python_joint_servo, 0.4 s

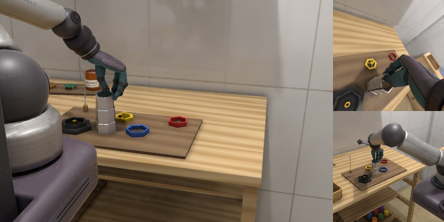R joints -59 60 -67 99 34 35 45, 583 38 117, 1 0 -100, 60 -80 1, 0, tips 16 40 124, 22 53 126, 4 54 125, -13 47 121, -28 49 110. Torso joints 698. Camera -423 -339 469, 91 20 -35, 21 -98 1
arm.servo_j([-1.038, 1.050, -1.173, 1.723, 0.587, 0.603, 0.778])
arm.gripper.move(0.000)
arm.move_thumb(0.016, 0.040, 0.124)
arm.move_index(0.022, 0.053, 0.126)
arm.move_middle(0.004, 0.054, 0.125)
arm.move_ring(-0.013, 0.047, 0.121)
arm.move_little(-0.028, 0.049, 0.110)
torso.move(0.698)

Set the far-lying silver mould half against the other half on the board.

arm.servo_j([-1.064, 1.072, -1.189, 1.744, 0.589, 0.610, 0.821])
arm.move_thumb(0.018, 0.057, 0.118)
arm.move_index(0.020, 0.042, 0.122)
arm.move_middle(0.005, 0.049, 0.123)
arm.move_ring(-0.013, 0.048, 0.121)
arm.move_little(-0.028, 0.050, 0.110)
